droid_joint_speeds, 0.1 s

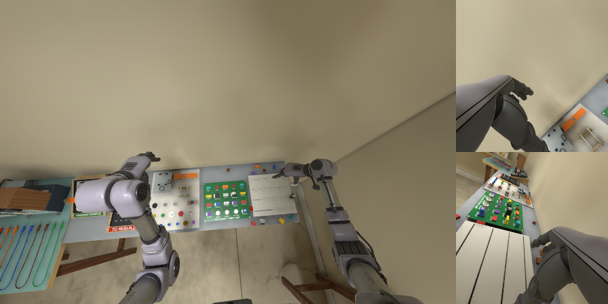R joints 4 28 87 66 -81 -66, 417 -338 113, -9 8 -99, 45 89 4, 72, tips 15 -12 123, 26 105 124, 5 44 74, -11 40 66, -27 38 59. L joints 8 -1 139 2 -106 -9, 428 264 373, 6 6 -100, -99 15 -5, 96, tips 15 12 123, 26 -105 124, 5 -106 125, -16 -106 122, -40 -102 103. Torso joints 738. Base. Head -6 64. Camera 221 -6 930, 43 -4 -90, -10 -100 0

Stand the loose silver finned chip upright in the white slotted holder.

[0.00, 0.00, 0.07, 0.00, -0.13, 0.08, 0.27, -0.001, 0.041, 0.011, 0.001, -0.015, 0.004, 0.000, 0.000, 0.000, 0.000, 0.000, 0.000, 0.000, 0.000, 0.000, 0.00, -0.01, 0.00, 0.00, 0.00, 0.00, 0.00, 0.000, 0.000, 0.000, 0.000, 0.000, 0.000, 0.000, 0.000, 0.000, 0.000, 0.000, 0.000, 0.000, 0.000, 0.000, 0.000, 0.000, 0.000, 0.00, 0.00, 0.00]
